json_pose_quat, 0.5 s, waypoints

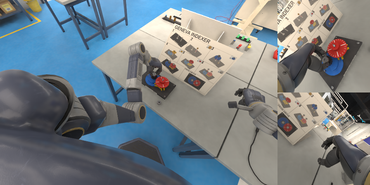R 550 -328 136, 34 -9 -94, 94 2 34, 43, tips 15 18 124, 24 76 125, 6 76 125, -10 40 66, -22 39 60. L 569 141 84, -1 0 -100, -72 70 0, 18, tips 18 -30 124, 23 -64 125, 6 -63 124, -10 -41 57, -22 -42 52. Camera 94 28 661, 45 22 -87, 43 -90 0
{"right": {"position": [0.550, -0.328, 0.136], "rotation": [0.154, 0.694, 0.697, 0.090], "gripper": 0.043, "thumb": [0.015, 0.018, 0.124], "index": [0.024, 0.076, 0.125], "middle": [0.006, 0.076, 0.125], "ring": [-0.010, 0.040, 0.066], "little": [-0.022, 0.039, 0.060]}, "left": {"position": [0.569, 0.141, 0.084], "rotation": [0.002, 0.388, -0.922, -0.001], "gripper": 0.018, "thumb": [0.018, -0.030, 0.124], "index": [0.023, -0.064, 0.125], "middle": [0.006, -0.063, 0.124], "ring": [-0.010, -0.041, 0.057], "little": [-0.022, -0.042, 0.052]}}

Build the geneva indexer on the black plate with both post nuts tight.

{"right": {"position": [0.549, -0.329, 0.136], "rotation": [0.153, 0.696, 0.696, 0.092], "thumb": [0.016, 0.019, 0.124], "little": [-0.021, 0.039, 0.060]}, "left": {"position": [0.569, 0.140, 0.085], "rotation": [-0.002, 0.297, -0.955, 0.000], "gripper": 0.005, "thumb": [0.017, -0.063, 0.109], "index": [0.021, -0.050, 0.120], "middle": [0.005, -0.049, 0.117], "ring": [-0.010, -0.044, 0.056], "little": [-0.021, -0.042, 0.051]}}
